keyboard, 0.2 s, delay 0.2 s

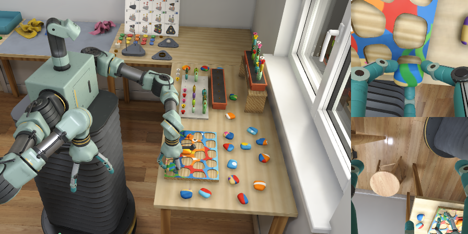R -289 919 816, 0 100 0, 40 0 92, 142, tips 0 -82 147, 71 41 147, -71 41 147. L 9 1123 1039, 0 100 1, 54 0 -84, 40, tips 0 28 146, 25 -14 146, -24 -14 146. Base. Camera 1181, 2 63 78, 100 -2 0

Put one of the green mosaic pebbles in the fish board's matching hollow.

L> f8 e2 x15
